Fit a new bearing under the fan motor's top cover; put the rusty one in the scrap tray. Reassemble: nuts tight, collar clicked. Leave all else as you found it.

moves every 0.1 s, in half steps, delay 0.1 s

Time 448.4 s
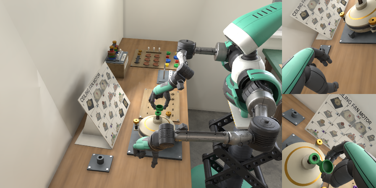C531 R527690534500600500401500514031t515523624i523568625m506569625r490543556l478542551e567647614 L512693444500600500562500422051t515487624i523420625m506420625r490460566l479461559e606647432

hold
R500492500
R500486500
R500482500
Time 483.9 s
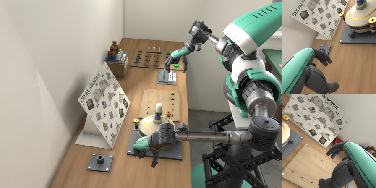C531 R552666586500600500401500511065t515507624i524587625m506587625r490541566l479539560e593636666 L512693444500600500562500422051t515487624i523420625m506420625r490460566l479461559e606647432

hold
hold
hold
hold
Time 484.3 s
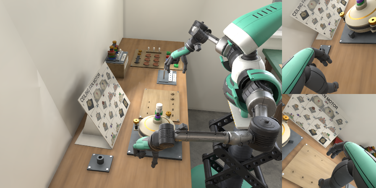C531 R552666586500600500401500511065t515507624i524587625m506587625r490541566l479539560e593635666 L512693444500600500562500422051t515487624i523420625m506420625r490460566l479461559e606647432

hold
hold
hold
hold
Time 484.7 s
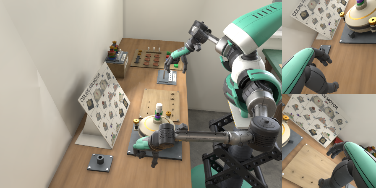C531 R552666586500600500401500511065t515507624i524587625m506587625r490541566l479539560e593635666 L512693444500600500562500422051t515487624i523420625m506420625r490460566l479461559e606647432

done
